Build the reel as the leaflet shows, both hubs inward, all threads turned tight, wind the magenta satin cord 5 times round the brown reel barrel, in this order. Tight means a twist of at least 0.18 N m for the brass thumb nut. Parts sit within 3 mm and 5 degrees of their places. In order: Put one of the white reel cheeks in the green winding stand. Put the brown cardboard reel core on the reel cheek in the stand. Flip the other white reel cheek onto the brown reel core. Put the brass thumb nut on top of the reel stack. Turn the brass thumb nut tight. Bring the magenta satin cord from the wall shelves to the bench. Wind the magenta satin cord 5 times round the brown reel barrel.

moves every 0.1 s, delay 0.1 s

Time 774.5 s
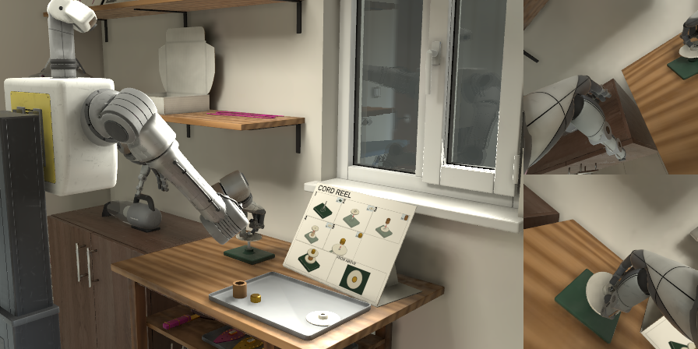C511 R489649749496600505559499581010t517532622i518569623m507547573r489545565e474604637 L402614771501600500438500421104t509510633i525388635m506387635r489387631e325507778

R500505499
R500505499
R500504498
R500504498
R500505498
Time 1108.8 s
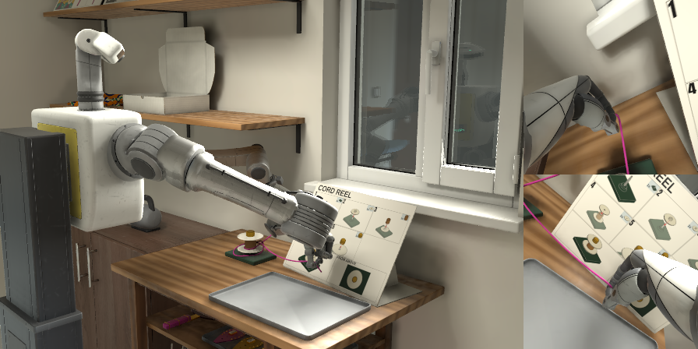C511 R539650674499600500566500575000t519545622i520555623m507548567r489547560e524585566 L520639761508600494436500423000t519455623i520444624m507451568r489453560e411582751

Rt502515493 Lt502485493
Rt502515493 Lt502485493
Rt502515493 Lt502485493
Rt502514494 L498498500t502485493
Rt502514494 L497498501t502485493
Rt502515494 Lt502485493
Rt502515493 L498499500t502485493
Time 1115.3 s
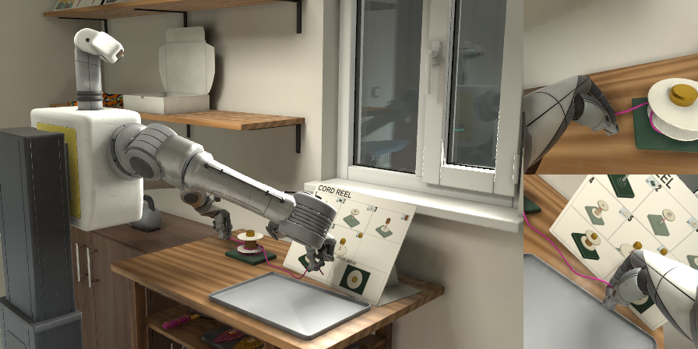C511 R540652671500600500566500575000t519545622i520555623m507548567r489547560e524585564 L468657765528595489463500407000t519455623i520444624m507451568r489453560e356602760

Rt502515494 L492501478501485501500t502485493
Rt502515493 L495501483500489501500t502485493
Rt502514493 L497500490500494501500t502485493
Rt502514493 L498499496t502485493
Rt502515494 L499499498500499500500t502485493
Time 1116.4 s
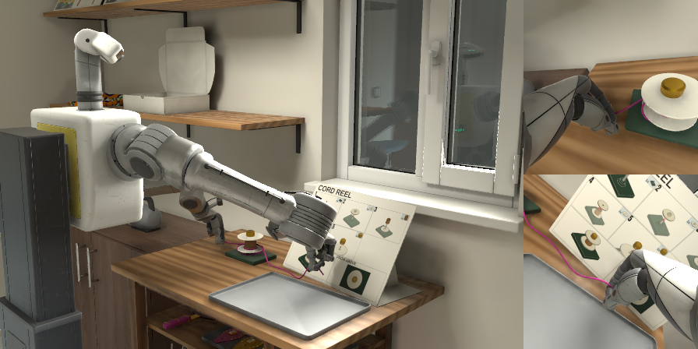C511 R540652671500600500566500575000t519545622i520555623m507548567r489547560e524585564 L464658756529595495486500401000t519455623i520444624m507451568r489453560e361608755

Rt502515494 L498501485501490500500t502485493e520490505
Rt502515494 L498502484501489501500t502485493e522492503
Rt502515493 L499501484500489501500t502485493e523494501
Rt502514493 L501500484500489500500t502485493e524497498
Rt502514493 L503500484500490500500t502485493e525500495
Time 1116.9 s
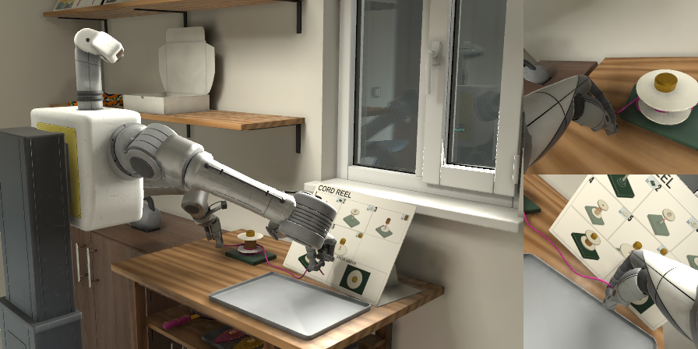C511 R540652671500600500566500575000t519545623i520555623m507548567r489547560e524585564 L464659749530595501503500400000t519455623i520444624m507451568r489453560e369605757

Rt502515494 L504500484500490501500t502485493e526499494
Rt502515494 L504500484500490501500t502485493e528496495
Rt502515494 L504499485500490501500t502485493e526496495
Rt502515493 L504499487500491500500t502485493e522498494
Rt502514493 L502499491500494500500t502485493e516499495
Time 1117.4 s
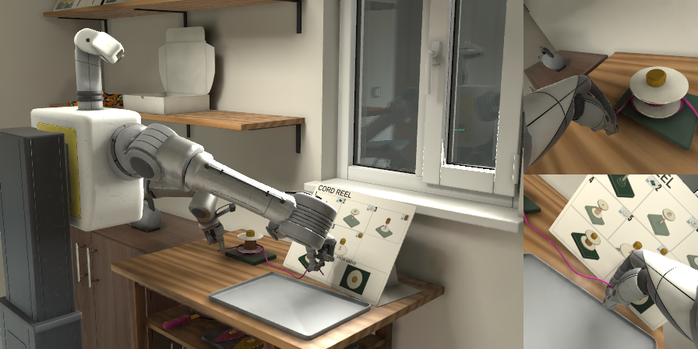C511 R540652671500600500566500575000t519545623i520555623m507548567r489547560e524585564 L467659740529595507523500403000t519455623i520444624m507451568r489453560e384603754

Rt502514493 L500499496t502485493
Rt502515494 Lt502485493
Rt502515494 Lt502485493
Rt502515494 Lt502485493
Rt502515493 Lt502485493
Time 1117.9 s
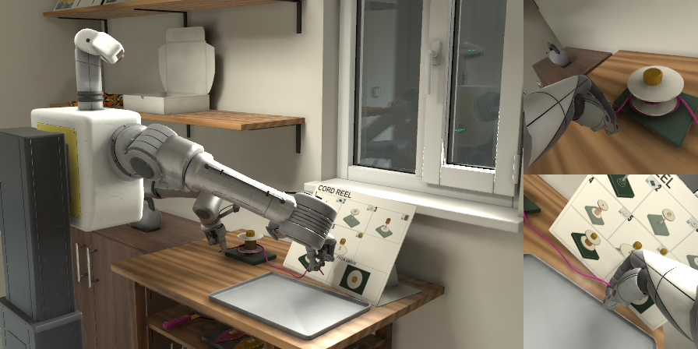C511 R540652671500600500566500575000t519545622i520555623m507548567r489547560e524585564 L468659738528596508527500404000t519455623i520444624m507451568r489453560e386603753

Rt502514493 Lt502485493
Rt502514493 L499500500t502485493
Rt502515494 Lt502485493
Rt502515494 Lt502485493
Rt502515494 Lt502485493
Rt502515493 Lt502485493
Rt502514493 Lt502485493
Rt502514493 L501499496500498500500t502485493
Rt502515494 L503499491500495500500t502485493e515498495
Rt502515494 L505499489500494500500t502485493e519496494
Rt502515494 L506499489500494499500t502485493e518498493
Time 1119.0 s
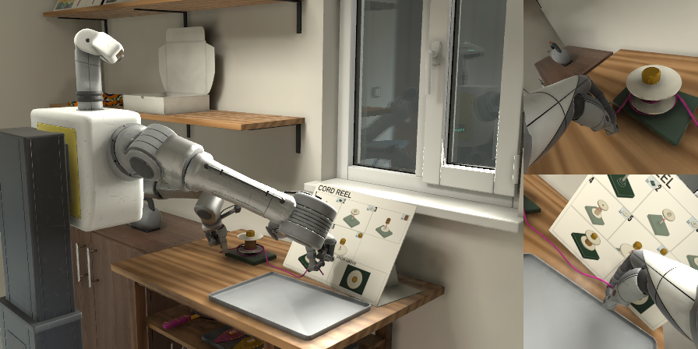C511 R540652671500600500566500575000t519545623i520555623m507548567r489547560e524585564 L469659736528595509531500405000t519455623i520444624m507451568r489453560e391603751

Rt502515493 L506499490501493498500t502485493e517499492
Rt502514493 L507499491501494498500t502485493e517499492
Rt502514493 L507499493501495498500t502485493e515498493
Rt502515494 L506499493501495497500t502485493e513498494
Rt502515494 Lt502485493e508498496
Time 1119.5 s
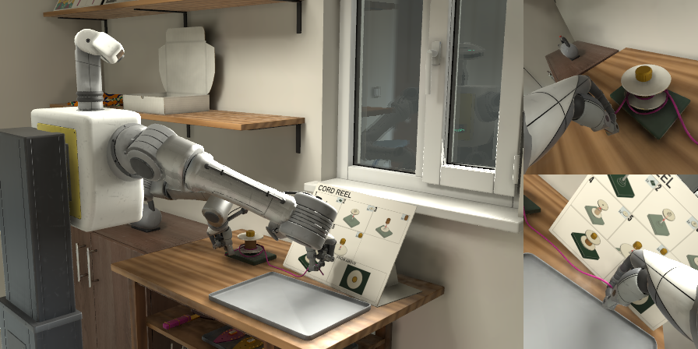C511 R540652671500600500566500575000t519545622i520555623m507548567r489547560e524585564 L473659732530594514542500409000t519455623i520444624m507451568r489453560e399602748

Rt502515494 L500500498t502485493
Rt502515493 Lt502485493
Rt502514493 Lt502485493
Rt502514493 L499499500t502485493
Rt502515494 L503499498501500498500t502485493
Rt502515494 L508499497502500496500t502485493e509495498
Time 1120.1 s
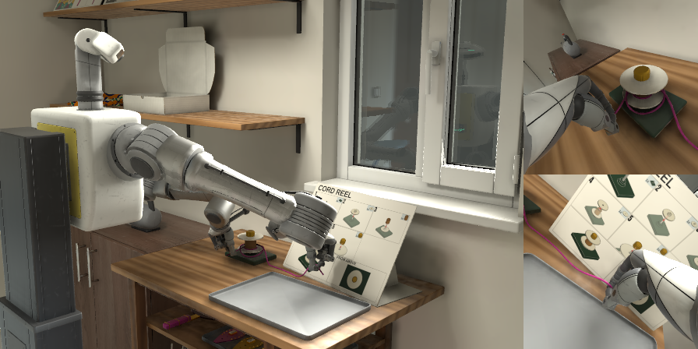C511 R540652671500600500566500575000t519545622i520555623m507548567r489547560e524585564 L474659731531594515543500410000t519455623i520444624m507451568r489453560e399602748

Rt502515494 L510499496502500495500t502485493e512492498
Rt502515493 L510498497502499495500t502485493e512493497
Rt502514493 L510498497503498495500t502485493e512495495
Rt502514493 L510499497503497494500t502485493e512496494
Rt502515494 L509499498503497494500t502485493e511496495
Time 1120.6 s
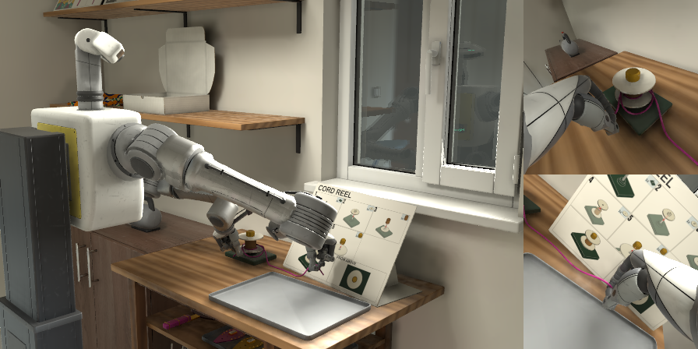C511 R541652671500600500566500575000t519545622i520555623m507548567r489547560e524585564 L480659729538590519544500410000t519455623i520444624m507451568r489453560e405599746

Rt502515494 L508499499502498495500t502485493e510496496
Rt502515494 L505499500501499497500t502485493
Rt502515493 L500499500t502485493
Rt502514493 Lt502485493
Rt502514493 Lt502485493
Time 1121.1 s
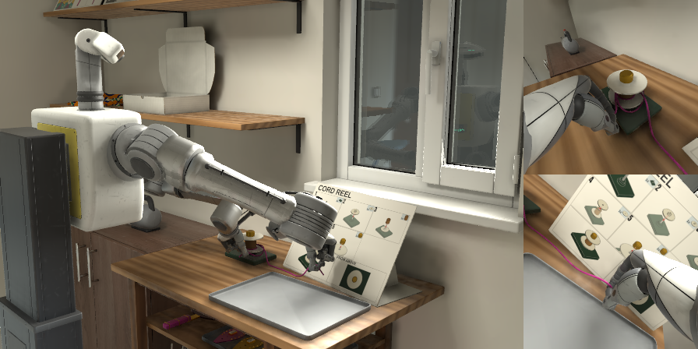C511 R541652671500600500566500575000t519545622i520555623m507548567r489547560e524585564 L484659729544587523547500412000t519455623i520444624m507451568r489453560e408598745

R499499499t502515494 Lt502485493
R501499496t502515494 Lt502485493
R503500492t502515494 Lt502485493
R504500490t502515493 Lt502485493
R505499490t502514493 Lt502485493
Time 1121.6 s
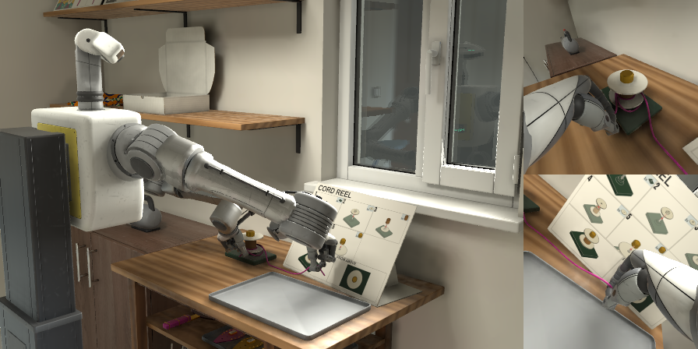C511 R542652669500600500566500575000t519545623i520555623m507548567r489547560e523584561 L484659729543587523547500412000t519455623i520444624m507451568r489453560e408598745

R505499490t502514493 Lt502485493
R504500490t502515494 Lt502485493
R504500490t502515494 Lt502485493
R504499491t502515494 Lt502485493
R502499494t502515493 Lt502485493
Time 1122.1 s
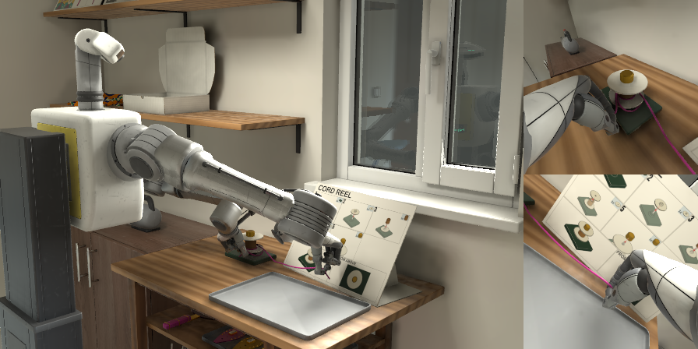C511 R545652664500600500566500575000t519545623i520555623m507548567r489547560e523582557 L484659729543587523547500412000t519455623i520444624m507451568r489453560e408598745

Rt502514493 Lt502485493
Rt502514493 Lt502485493
Rt502515494 Lt502485493
Rt502515494 Lt502485493
Rt502515494 Lt502485493
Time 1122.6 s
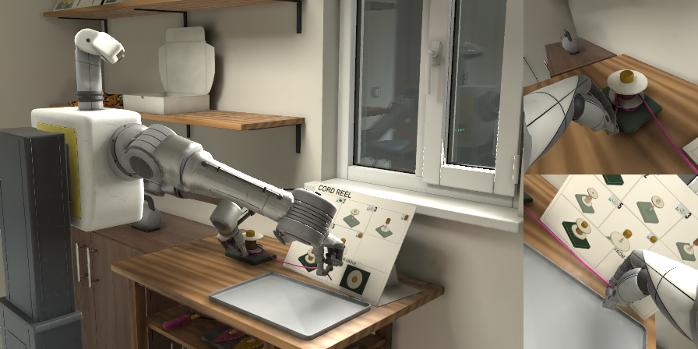C511 R546652663500600500566500575000t519545622i520555623m507548567r489547560e522581557 L484659729543587523547500412000t519455623i520444624m507451568r489453560e408598745

Rt502515493 Lt502485493
Rt502514493 Lt502485493
Rt502514493 Lt502485493
Rt502514494 Lt502485493
R499498499t502515494 Lt502485493
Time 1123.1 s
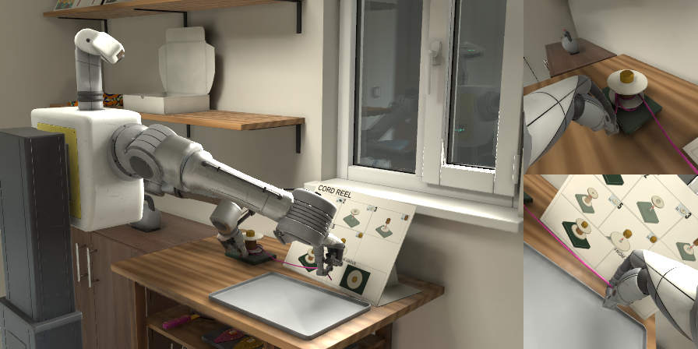C511 R546652663500600500566500575000t519545622i520555623m507548567r489547560e522581557 L484659729543587523547500412000t519455623i520444624m507451568r489453560e408598745

R500498498t502515494 Lt502485493
R501499496t502515493 Lt502485493
R502499495t502515493 Lt502485493
R502499495t502514493 Lt502485493
R501499495t502514494 Lt502485493
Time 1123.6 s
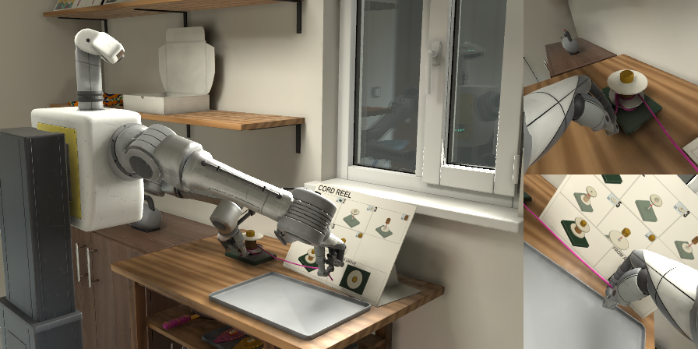C511 R547652661500600500566500575000t519545622i520555623m507548567r489547560e522580555 L484659729543587523547500412000t519455623i520444624m507451568r489453560e408598745

R501499496t502515494 Lt502485493
Rt502515494 Lt502485493
Rt502515493 Lt502485493
Rt502514493 Lt502485493
Rt502514493 Lt502485493
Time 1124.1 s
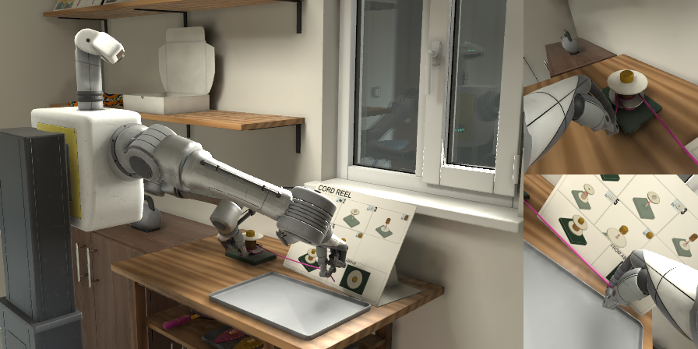C511 R547652660500600500566500575000t519545623i520555623m507548567r489547560e522580554 L484659729543587523547500412000t519455623i520444624m507451568r489453560e408598745

Rt502515494 Lt502485493
Rt502515494 Lt502485493
Rt502515494 L497499500t502485493
Rt502515493 L491499502499501503500t502485493e500490506
Rt502514493 L484499505497504506500t502485493e499481513
Rt502514493 L479498510496506508500t502485493e494476519
Rt502514494 L476498513496508509500t502485493e490475522
Rt502515494 L476497516496510508500t502485493e488471523
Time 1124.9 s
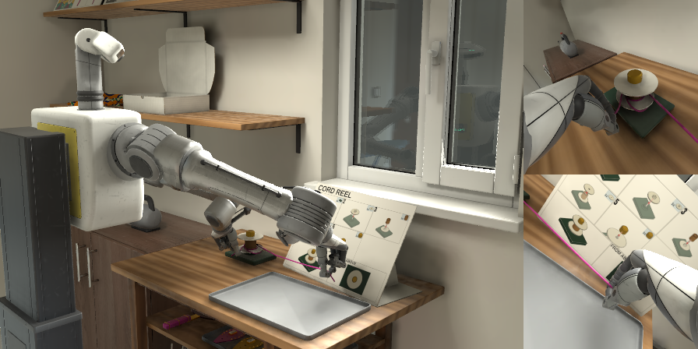C511 R547652660500600500566500575000t519545622i520555623m507548567r489547560e522580554 L476659732536592516540501408000t519455623i520444624m507451568r489453560e405588752

Rt502515494 L478498518497511507500t502485493e487470522
R499498499t502515493 L481498520498512506500t502485493e487469520
Rt502515493 L483498521498513505500t502485493e485471518
Rt502514493 L487498523499515503500t502485493e479476518
Rt502514494 L489499525499517501500t502485493e475479517
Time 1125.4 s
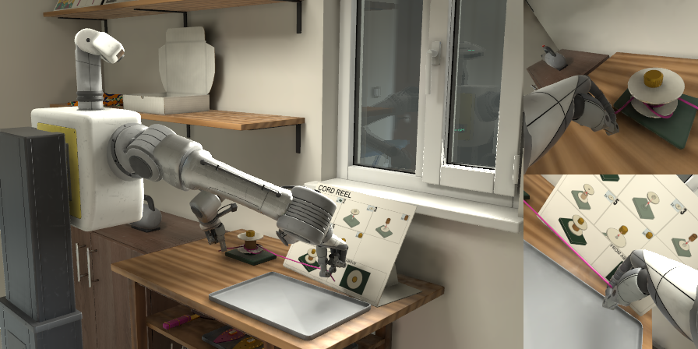C511 R547652660500600500566500575000t519545622i520555623m507548567r489547560e522580554 L467659741529595506520500402000t519455623i520444624m507451568r489453560e399575761

Rt502515494 L490499525499518500500t502485493e472481516
Rt502515494 L492498526499517500500t502485493
Rt502515493 L496499526500517500500t502485493
Rt502514493 L500499527500518500500t502485493
Rt502514493 L504499528500518500500t502485493
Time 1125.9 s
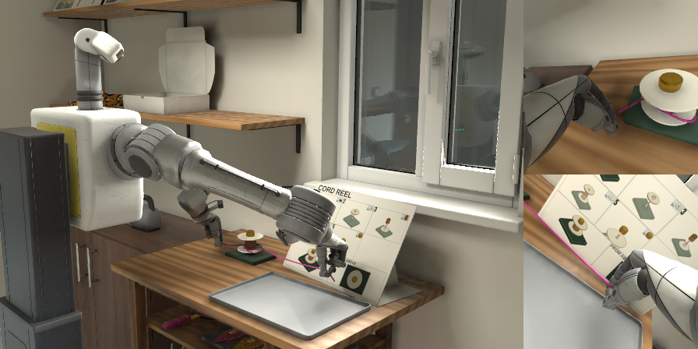C511 R547652660500600500566500575000t519545622i520555623m507548567r489547560e522580554 L464659756528596495483500401000t519455623i520444624m507451568r489453560e382563770

Rt502515494 L505499528500518499500t502485493
Rt502515494 L507498527499517499500t502485493e483492505
Rt502515494 L510498526500516500500t502485493e490494503
Rt502515493 L514499524501515501500t502485493e503494500
Rt502514493 L518498522501514501500t502485493e513491498
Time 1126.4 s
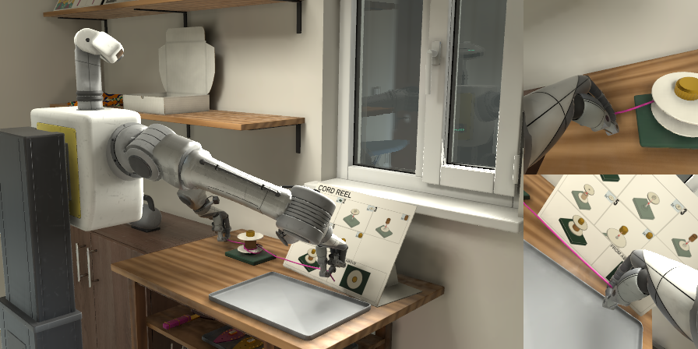C511 R547652660500600500566500575000t519545623i520555623m507548567r489547560e522580554 L468659770524596487453500412000t519455622i520444624m507451568r489453560e377558772

Rt502514493 L520498520501513501500t502485493e516492497
Rt502515494 L520498520501513501500t502485493e518493496
Rt502515494 L520498517503511501500t502485493e523495494
Rt502515494 L522497514505508501500t502485493
Rt502515493 L524498510507506500500t502485493
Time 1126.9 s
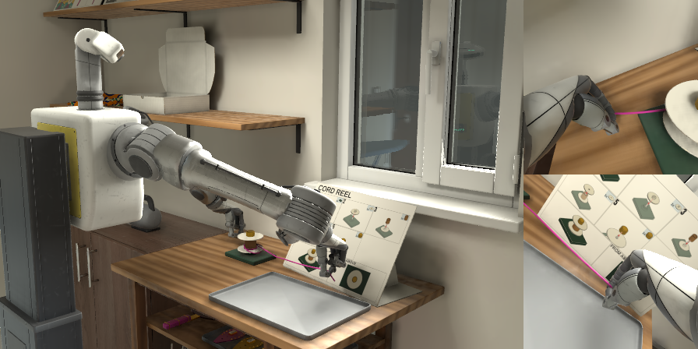C511 R547652660500600500566500575000t519545623i520555623m507548567r489547560e522580554 L478659779519597486436501423000t519455622i520444624m507451568r489453560e384554771

Rt502514493 L524499508508505500500t502485493
Rt502514493 L522498506507504500500t502485493
Rt502514494 L516498504506503500500t502486493
Rt502515494 L507499502t502486493
Rt502515494 Lt502485493
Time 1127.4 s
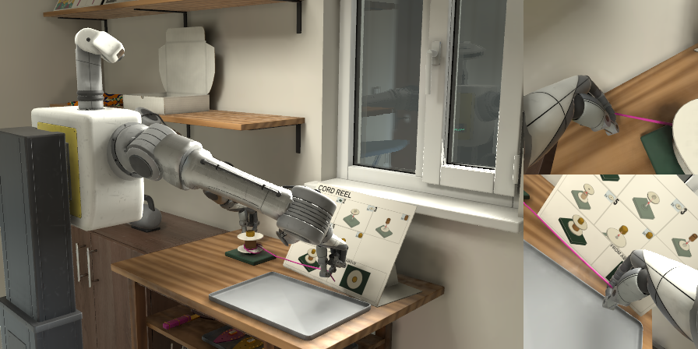C511 R548652660500600500566500575000t519545622i520555623m507548567r489547560e522579554 L490659783517599496430509429000t519455622i520444624m507451568r489453560e396555767

Rt502515493 L498499500500500499500t502485493
Rt502515493 Lt502485493
Rt502514493 Lt502486493
Rt502514494 Lt502486493
Rt502515494 Lt502485493
Rt502515494 Lt502485494
Rt502515493 L498499499t502485493
Rt502514493 Lt502486493
Rt502514493 Lt502486493
Rt502515494 Lt502486493
Rt502515494 Lt502486493
Rt502515494 Lt502486493e496509501
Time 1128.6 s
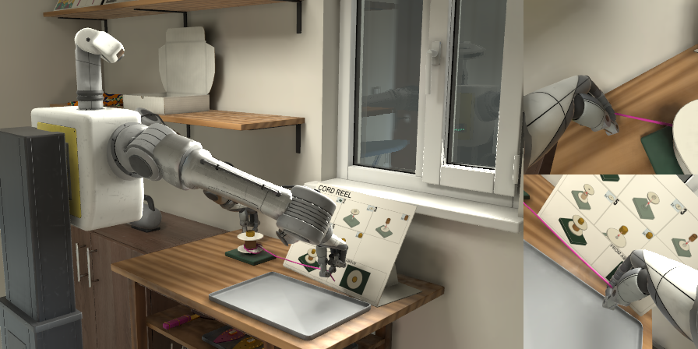C511 R547652660500600500566500575000t519545623i520555623m507548567r489547560e522579554 L490659783518598496430510429000t519455622i520444624m507451568r489453560e395556767

Rt502515493e503498503 L498500499t502486493e488518502
Rt502514493 Lt502486493e485524503
Rt502514493 Lt502486493e484527502
Rt502514494 L498500499t502486493e485530500
Rt502515494 Lt502486493e486528499
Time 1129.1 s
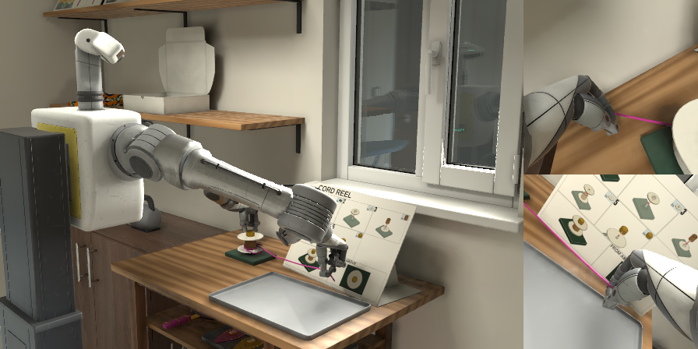C511 R547652660500600500566500575000t519545622i520555623m507548567r489547560e522579554 L490659783517598496430510429000t519455622i520444624m507451568r489453560e387567768

Rt502515494 Lt502486493e487529497
Rt502515493 Lt502486493e489529496
Rt502515493 L498499500500500500500t502486493
Rt502514493 Lt502486493
Rt502514494 L499499499t502486493
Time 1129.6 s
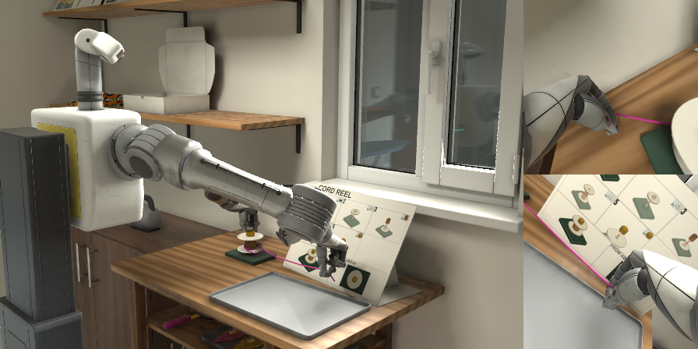C511 R547652660500600500566500575000t519545622i520555623m507548567r489547560e522579554 L489659783517598496430510429000t519455622i520444624m507451568r489453560e382577767

Rt502515494 Lt502486493
Rt502515494 Lt502486493
Rt502515493 Lt502486493
Rt502514493 Lt502486493
Rt502514493 L503499499501501500500t502486493
Rt502515494 L512499498503503500500t502486493
Rt502515494 L518499497505503499500t502486493
Rt502515494 L521498497505503499500t502486493
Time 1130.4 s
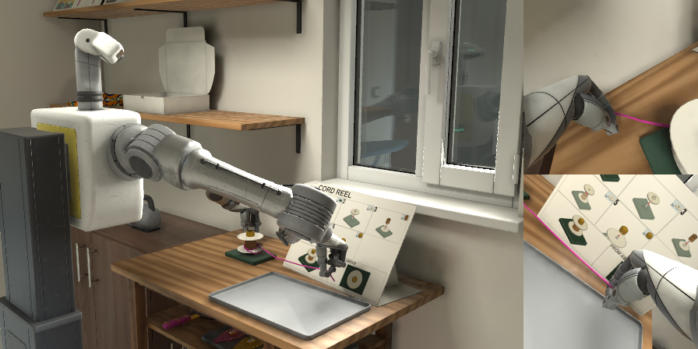C511 R547652660500600500566500575000t519545623i520555623m507548567r489547560e522579554 L493659783517599499428512431000t519455622i520444624m507451568r489453560e386577766

Rt502515493 L521498496505504499500t502486493
Rt502514493 L521499497506504499500t502486493
Rt502514493 L520499496506503500500t502486493
Rt502514494 L520498494505503500500t502486493
Rt502515494 L520498491504503500500t502486493
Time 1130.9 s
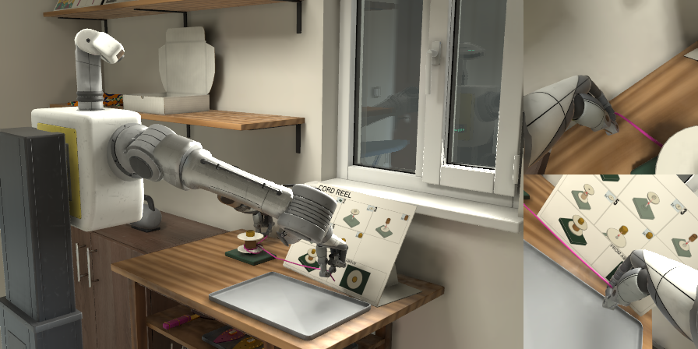C511 R547652660500600500566500575000t519545622i520555623m507548567r489547560e522579554 L505659781518598507424518437000t519455622i520444624m507451568r489453560e397578761

Rt502515494 L519499489503502500500t502486493
Rt502515493 L518498488502502501500t501486493
Rt502515493 L517498488501502501500t501486493
Rt502514493 L516499488501502501500t501486493
Rt502514494 L515499489502502500500t501486493
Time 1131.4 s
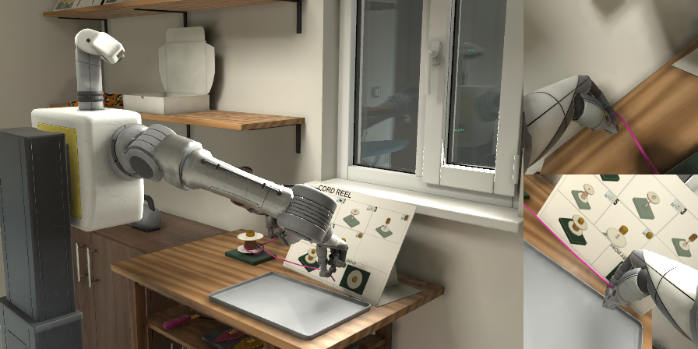C511 R547652660500600500566500575000t519545622i520555623m507548567r489547560e522579554 L515659777516598510421519441000t519455622i520444624m507451568r489453560e406578757

Rt502515494 L511498492t501486493
Rt502515494 Lt501486493
Rt502515493 L499499499500500500500t501486493
Rt502514493 Lt501486493
Rt502514493 Lt501486493
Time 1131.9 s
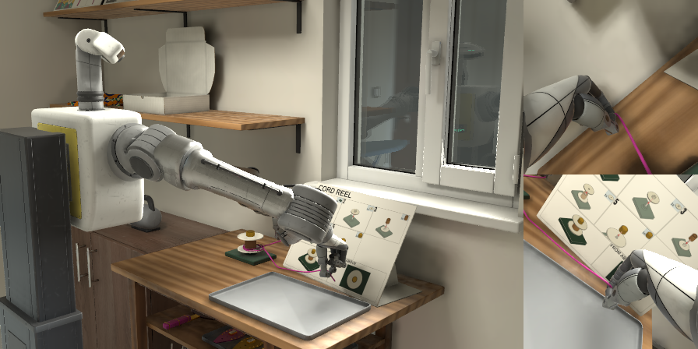C511 R547652660500600500566500575000t519545623i520555623m507548567r489547560e522579554 L520659774516598511420520443000t519455622i520444624m507451568r489453560e411578753

Rt502515494 Lt501486493
Rt502515494 Lt501486493
Rt502515494 Lt501486493
Rt502515493 Lt501486493
R499499499t502514493 Lt501486493
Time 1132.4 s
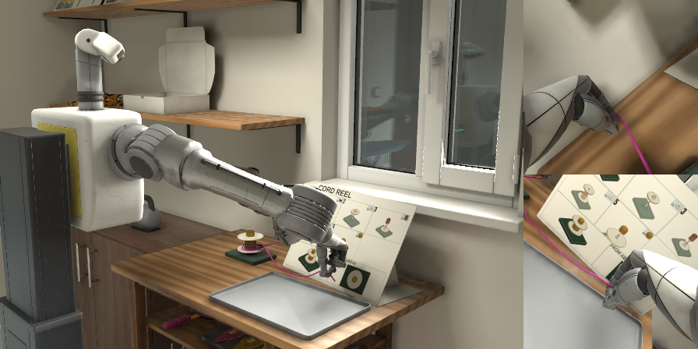C511 R547652660500600500566500575000t519545623i520555623m507548567r489547560e522579554 L520659773516598511420520443000t519455622i520444624m507451568r489453560e411578753

R501499496t502514493 Lt501486493
R503498492t502514494 Lt501486493
R505498489t502515494 Lt501486493
R505498489t502515494 L497499500t501486493
R504499490t502515493 L490499504500499499500t501486493e493505503
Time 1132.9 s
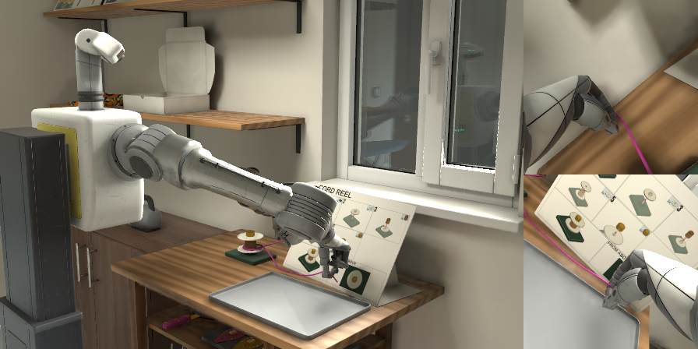C511 R550652656500600500566500575000t519545623i520555623m507548567r489547560e522576551 L520659773516598511420520443000t519455622i520444624m507451568r489453560e411578753

R504499490t502515493 L482499509499498499500t501486493
R504498490t502514493 L477499512498498499500t501486493
R505498489t502514494 L475499512498498499500t501486493
R505499489t502515494 L474499512498498498500t501486493
R504499491t502515494 L475499511497497498500t501486493
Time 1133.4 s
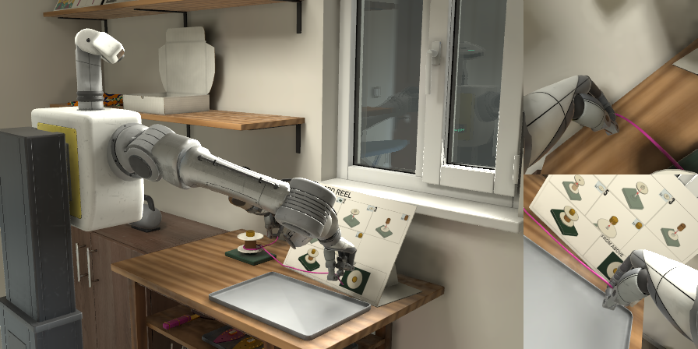C511 R553652650500600500566500575000t519545622i520555623m507548567r489547560e521573547 L510659779518598510423520440000t519455622i520444624m507451568r489453560e399579760

R502498494t502515493 L476500508493496498500t501486493
Rt502514493 L476500506489496497500t501486493
Rt502514493 L474500505486496496500t502486493
Rt502514494 L472502504484495496500t502486493
Rt502515494 L472501502484495495500t502486493
